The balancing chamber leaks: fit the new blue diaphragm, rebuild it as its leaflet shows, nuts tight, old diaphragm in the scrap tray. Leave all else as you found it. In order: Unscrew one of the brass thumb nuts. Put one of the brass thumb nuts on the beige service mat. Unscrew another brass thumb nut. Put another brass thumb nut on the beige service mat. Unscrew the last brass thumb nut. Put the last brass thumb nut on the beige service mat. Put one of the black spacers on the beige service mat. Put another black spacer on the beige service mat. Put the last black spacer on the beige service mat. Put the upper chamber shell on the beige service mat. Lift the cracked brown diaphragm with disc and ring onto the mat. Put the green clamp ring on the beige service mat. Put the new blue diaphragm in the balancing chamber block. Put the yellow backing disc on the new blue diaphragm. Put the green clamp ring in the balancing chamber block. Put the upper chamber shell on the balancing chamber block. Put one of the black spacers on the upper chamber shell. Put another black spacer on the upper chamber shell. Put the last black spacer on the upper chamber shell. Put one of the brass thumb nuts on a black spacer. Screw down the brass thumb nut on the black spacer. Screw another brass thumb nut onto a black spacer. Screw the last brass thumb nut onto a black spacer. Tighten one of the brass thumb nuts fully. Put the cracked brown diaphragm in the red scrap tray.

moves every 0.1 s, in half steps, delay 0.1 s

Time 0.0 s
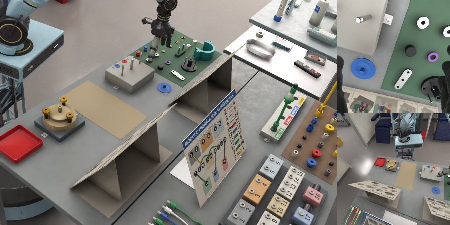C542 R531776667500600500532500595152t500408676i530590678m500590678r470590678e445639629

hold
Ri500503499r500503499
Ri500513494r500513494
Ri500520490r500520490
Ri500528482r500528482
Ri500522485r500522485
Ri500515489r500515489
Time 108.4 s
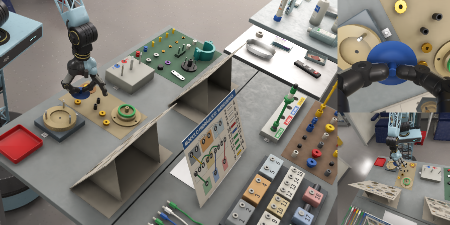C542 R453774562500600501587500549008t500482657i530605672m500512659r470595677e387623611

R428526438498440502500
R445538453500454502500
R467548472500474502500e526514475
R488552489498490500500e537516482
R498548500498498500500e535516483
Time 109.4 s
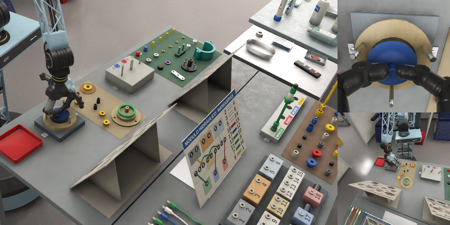C542 R436793548499600500555500583008t500482657i530605672m500512659r470595677e394628597

hold
R502504500
R502508502
R502512502
R500516500
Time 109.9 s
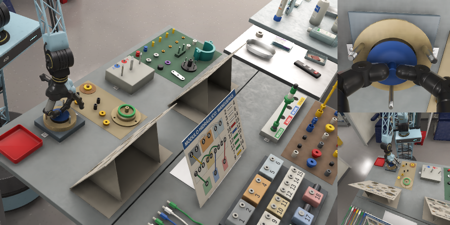C542 R436794548500600500555500583008t500482657i530605672m500512659r470595677e395628596

R500518500
R500518500
R500512500
hold
hold
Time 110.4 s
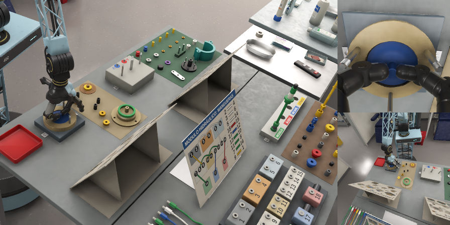C542 R437798548500600500555500583008t500481657i530605672m500512659r470595677e398630594

R500500500t500505498i500501499m500490495
Rt500500499i500501500m500499500
Rt500499500i500501500m500501500
R500500500
Rt500499500
R500496500i500501499m500501500r500502499
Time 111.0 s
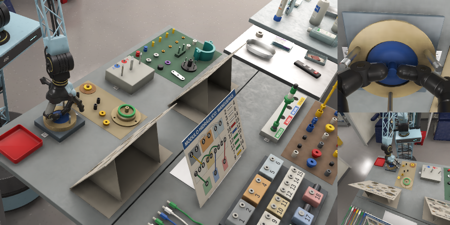C542 R437798548500600500555500583011t500480657i530605672m500514660r470595677e398630594

R500474500t500495500i500503498m500505500r500504498
R500448500t500490501i500512492m500512500r500516491
R499420504500498500500t500488500i500511492m500514500r500521487
R503410515500494500500t500488501i500516488m500513500r500521486
R514442555500482502500t500490501m500510500r500515489
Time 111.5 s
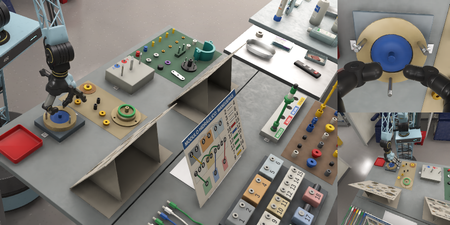C542 R437785549500600500554500584032t500470658i530610669m500526660r470612667e390625599

R527484598500466502500t500495500i500509493r500509493
R534512621500458502500t500498500i500505496r500505496
R532516622502458500500i500505496e506498536
R532516620502458500500m500501500r500501499
R532518620502458500500
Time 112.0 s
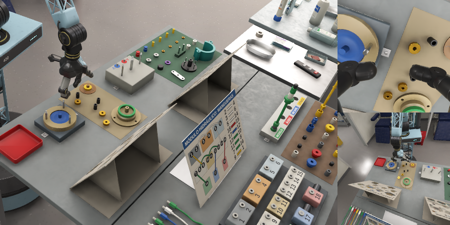C542 R444783576500600499525501597047t500464658i530622659m500533660r470624657e383621610

R532522620502458500500
R531528616502460498500r500502498
R530544610502462498500
R525556596502466498500
R516560563502478500500
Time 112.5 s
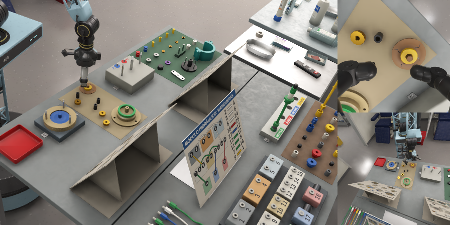C542 R452792606499600499487501599047t500464658i530624657m500534660r470622659e391623618

R507552530500490498500
R502530509
R500510502502500498500
R498500498502500500500
R500500498
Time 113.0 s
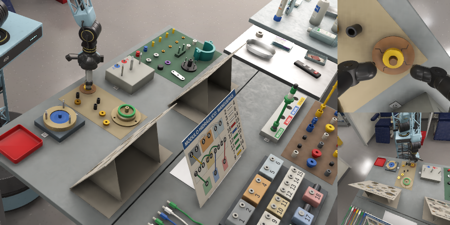C542 R454800613500600500480500598047t500464658i530625657m500534660r470622659e401628620

hold
R500502500
R500516500
R502534500
R502540500
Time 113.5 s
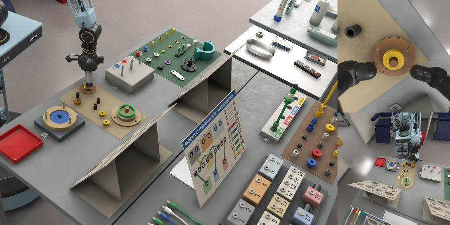C542 R454803613499600500480500598047t500464658i530625657m500534660r470622659e403629619

R500536498
R498520498
R498508500
hold
hold
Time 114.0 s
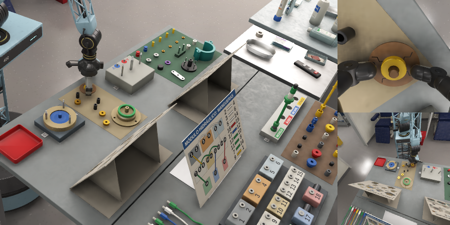C542 R454809613499600500480500598047t500464658i530625657m500534660r470622659e410633618

Rt500501500m500499500
R500502498t500504500m500495500
hold
Rm500495500
Rt500504500m500495501
Rt500506500m500495500
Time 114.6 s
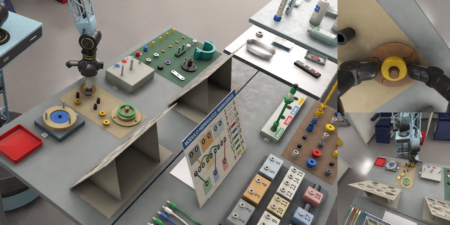C542 R454809613499600500480500598040t500467658i530625657m500529660r470622659e410633618

Rm500495500
R500500500t500500499m500499499r500502498
Rt500501498i500497502m500495498r500501499
Rt500503498i500493506m500492497r500496503
Rt500504498i500493506m500492497r500493506
Rt500505498i500492506m500492497r500492506
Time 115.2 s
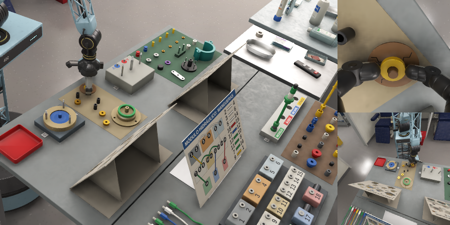C542 R454809613499600500480500598034t500469658i530622659m500526660r470620661e410633618

Rt500506498i500492506r500494504
Ri500492506r500495503
R500496500i500492505r500493505e496498509
R500480500i500492505r500492505
R500458500i500492505
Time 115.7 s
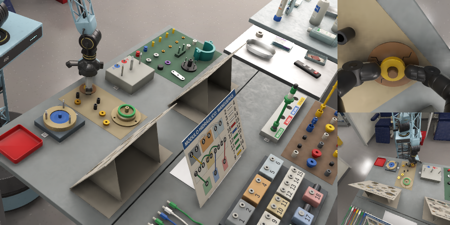C542 R454809613500600500480500598033t500470658i530610669m500526660r470611668e410633619

R498440498i500492505r500497501
R496430491500504500500r500497502
R490424465500512500500i500497502r500495502
R482424434500522500500
R475442410500532502500
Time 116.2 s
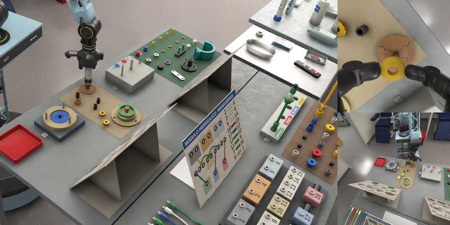C542 R453793609500600500484500599033t500470658i530600675m500526660r470602673e394625619

R473464395500538502500i500501499r500496502
R471480387500540502500
R467488384500540500500
R469492384500540500500i500498500r500498501e499502475
R471492387498540502500e507504477
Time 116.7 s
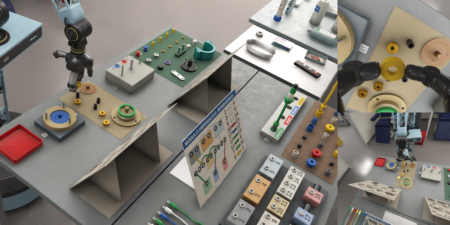C542 R446783582500600501517500598033t500470658i530601674m500526660r470596676e383621612

R471494387498538502500i500496501e511506472
R468498388498538502500i500496502
R473504404498532500500
R481512430498524500500
R488524462498514502500
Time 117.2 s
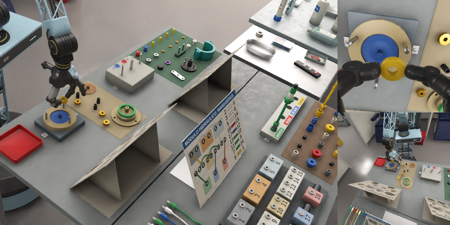C542 R438782553500600501550499587033t500470658i530595676m500526660r470595676e386623603

R497536487
R502540500
R500536502
R498522502
hold
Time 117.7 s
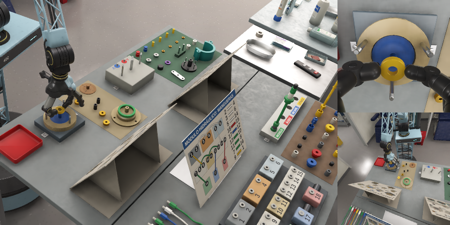C542 R436791548499600500555501583033t500470658i530595676m500526660r470595676e393627598

hold
hold
R502502498
R504506499
R502518500
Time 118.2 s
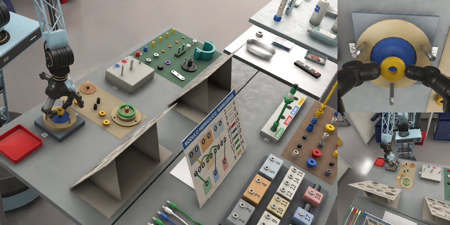C542 R436792548499600500555501583033t500470658i530595676m500526660r470595676e393627597

R500528500
R500532500
R500528500
R500518502
R500506500
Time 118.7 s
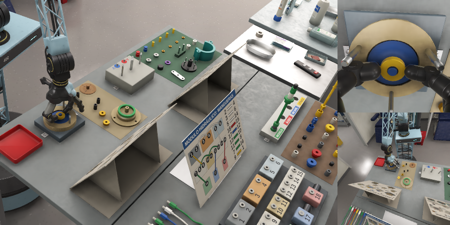C542 R437799548499600500555501583033t500470658i530595676m500526660r470595676e398630594

hold
hold
Rt500502499m500496499
R500498500t500499500m500499500
Rm500501500
hold
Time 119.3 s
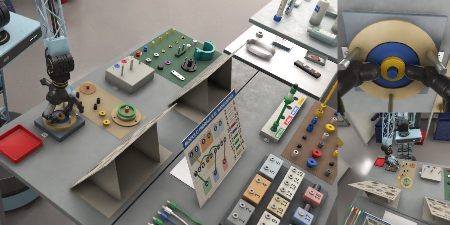C542 R437799548499600500555501583034t500469658i530595676m500526660r470595676e399631594

Rt500499500m500501500
R500494500m500501500
R500470500t500494500i500502499m500505499r500502499e483488519
R500444500t500494500i500515492m500507500r500515492e466476531
R500434502t500496500i500517491r500520488e456472533
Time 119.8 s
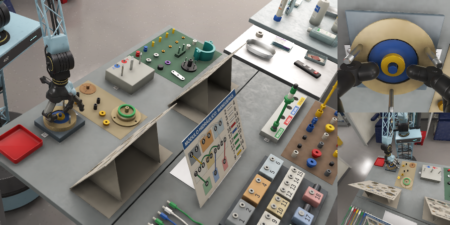C542 R437795548499600500555501583041t500466658i530595676m500530660r470596676e397629595

R500440500i500517490m500503500r500520487e456476529
R500464500i500516489m500501500r500515489e474488517
R500488500i500513490r500511492e492496506
Ri500509492r500507494e502500500
Ri500504496
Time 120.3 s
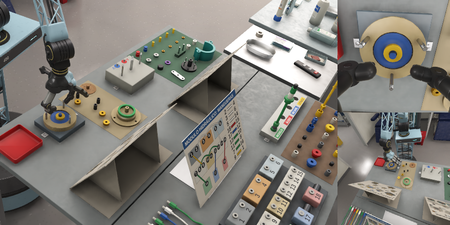C542 R437785548500600500555501583048t500463658i530622660m500534660r470622659e388624601

R502496500t500498503i500504496m500502503r500502498
R515480507t500495508i500503497m500506508
R536464514t500492513m500509513
R569464528t500491515m500507513
R602474540t500490511i500503497m500510510
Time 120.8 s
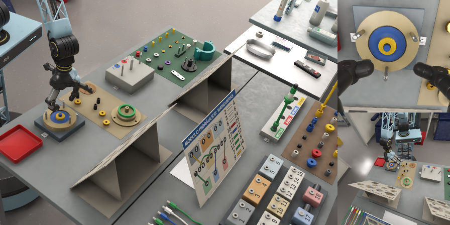C542 R442780550500600499555501583062t500457667i530619662m500542670r470625657e387624603

R620488548t500490506i500506495m500511506
R622494550t500490502m500512503
R622498548t500489500m500511501e565528519
R623500547t500491500i500503497m500508500e567532519
R622506548e568536518
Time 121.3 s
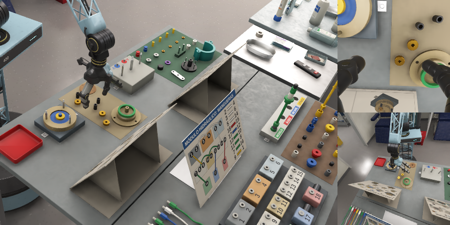C542 R474777562499600499555501583094t500440676i530624658m500558679r470625657e400629608

R618514548i500501499e570542516
R609536543i500503497e575550513
R596558538e576556507
R562564524e561546502
R526558510e540532497
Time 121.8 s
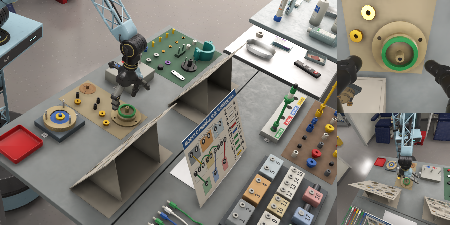C542 R503786574498600499555502583101t500437676i530622659m500561678r470625657e421642612

R504534501e515514495
R498512498e501502496
Re497498497
R498498500500500498500
R500502500t500502500i500503498m500499500
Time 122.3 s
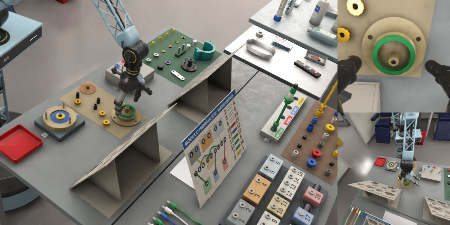C542 R504792575499600500555501583101t500437676i530622659m500561678r470625657e426646612

R500514500t500505500m500496500
R502530502
R502536502m500495500
R500530500m500495500
R498518500m500495500
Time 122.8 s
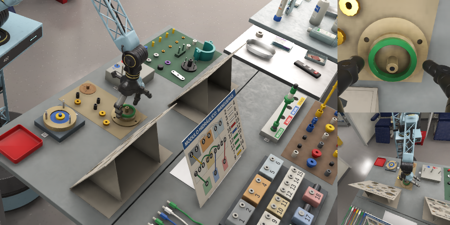C542 R505798575499600500555501583092t500441676i530624657m500557678r470625657e429648611

Rt500502500m500495500
Rm500495500
Rt500503500m500495500
Rt500503500m500495500
Rm500495498
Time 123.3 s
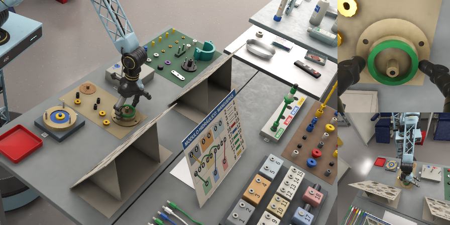C542 R505800575500600500555501583083t500443676i530625657m500549678r470625657e430649610

Rt500504500m500495496
R500500500m500495493
Rm500495500
Rt500510499i500495505m500485500r500494505
Rt500518498i500493506m500474499r500493506
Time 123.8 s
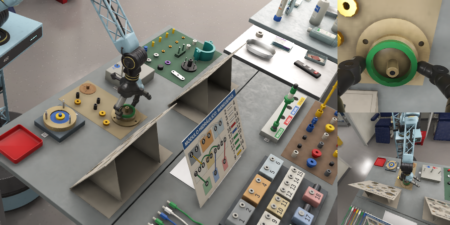C542 R505800575500600500555501583077t500445676i530624657m500545675r470625657e430649610

Rt500520497i500493506m500471495r500493506
Rt500521497i500490508m500471491r500492506
Ri500493505r500492506
R500496500i500495503r500492506
R500476500r500492505
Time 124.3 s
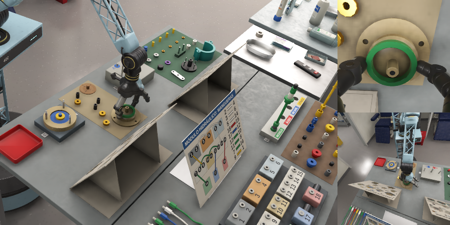C542 R505800575500600500555501583073t500447676i530609669m500543676r470613666e430649610

R498454500i500501499r500492505
R489442495i500503498r500492505e469470509
R472444489r500492505e462466506
R436456475e448458496
R401468459e434452485
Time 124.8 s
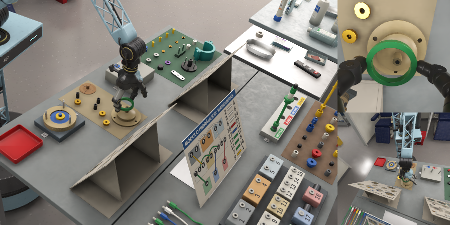C542 R501788574500600500555500583073t500447676i530604673m500543675r470601674e423643612

R382476452e428452482
R380480452e428456482
R380482452e430460482
R378482450e430462484
R378482452e429466486
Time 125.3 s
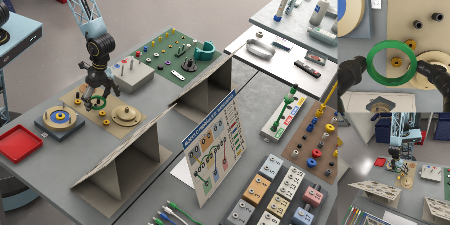C542 R469782561500600500555500584073t500447676i530604673m500543675r470599675e404631608

R380482452e431470488
R384486453
R395494458
R431512472
R466528486
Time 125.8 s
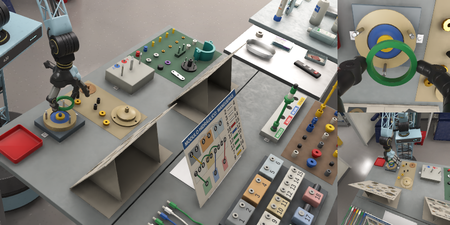C542 R439778549501600500555500583073t500447676i530604673m500543675r470599675e385623604

R491540496
R497544497
R498544500
R500540500
R502524500
